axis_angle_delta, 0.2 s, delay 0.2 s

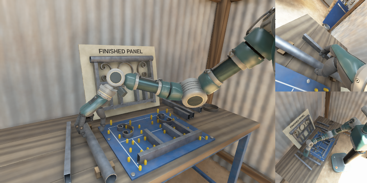R 616 19 78, 0 0 -100, 58 81 -1, 52, tips 15 13 125, 23 80 125, 6 80 126, -10 40 66, -22 39 60. Base. Camera 265 415 400, 37 -88 -30, -92 -40 3

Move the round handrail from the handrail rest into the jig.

position: 0.3 0.2 0.0; rotation: 0.45 -0.88 -0.15 0.4; gripper: 5.2; thumb: 0.0 0.0 0.0; index: 0.0 0.0 0.0; middle: 0.0 -0.1 0.0; ring: 0.0 0.0 -0.1; little: 0.0 0.0 0.0
base: 0.0 0.0 0.0
